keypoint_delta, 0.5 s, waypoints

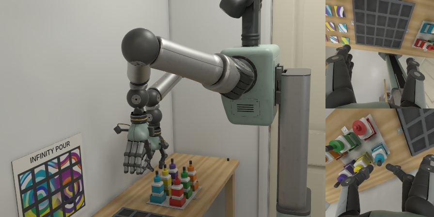R -53 588 1555, 1 100 -1, -78 0 -63, 29, tips 0 -25 146, 23 99 132, 0 22 147, -23 102 129. L -95 450 1244, 0 100 0, 37 0 93, 126, tips 0 76 145, 23 -74 147, 0 -74 147, -23 -74 147. Base. Camera 1575, -1 20 98, 100 4 0

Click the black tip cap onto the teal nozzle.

R500516499496499499503499505t500501499i500504496m500500500r500500500 L499501500 B500500500
